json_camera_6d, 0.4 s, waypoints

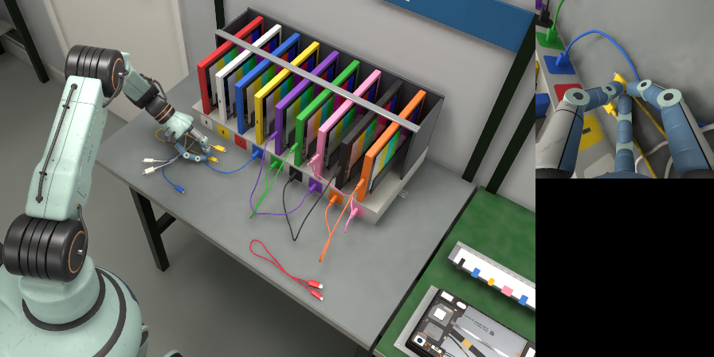R -180 -72 1564, 66 67 34, -61 21 77, 6, tips 0 -11 147, 9 5 147, -10 6 147. Base. Camera 1205, -1 -62 -79
{"arm": {"position": [-0.180, -0.072, 1.564], "rotation": [-0.437, 0.715, -0.546, -0.607, 0.214, 0.766], "gripper": 0.006, "thumb": [0.000, -0.011, 0.147], "index": [0.009, 0.005, 0.147], "middle": [-0.010, 0.006, 0.147]}, "base": [0.000, 0.000, 0.000]}

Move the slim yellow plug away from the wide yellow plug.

{"arm": {"position": [-0.180, -0.069, 1.568], "rotation": [-0.436, 0.715, -0.546, -0.607, 0.214, 0.765], "gripper": 0.006, "thumb": [0.000, -0.010, 0.146], "index": [0.009, 0.005, 0.147], "middle": [-0.010, 0.006, 0.147]}, "base": [0.000, 0.000, 0.000]}
